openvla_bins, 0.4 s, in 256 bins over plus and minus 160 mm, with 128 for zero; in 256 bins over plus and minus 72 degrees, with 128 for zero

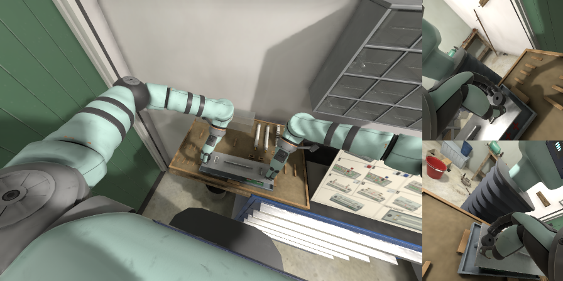R 236 127 552, -1 61 79, -64 60 -48, 32, tips 13 18 104, 20 62 105, 5 62 105. L -12 68 596, 0 61 79, 44 -71 55, 31, tips 13 -17 104, 20 -62 105, 6 -61 105. Base. Head 18 52. Camera 1560, 0 -61 -79

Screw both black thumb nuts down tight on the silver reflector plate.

127 128 128 128 79 64 100 128 128 128 128 128 128 128 128 128 127 127 128 128 79 65 99 128 128 128 128 128 128 128 128 128 128 128 128 128 128
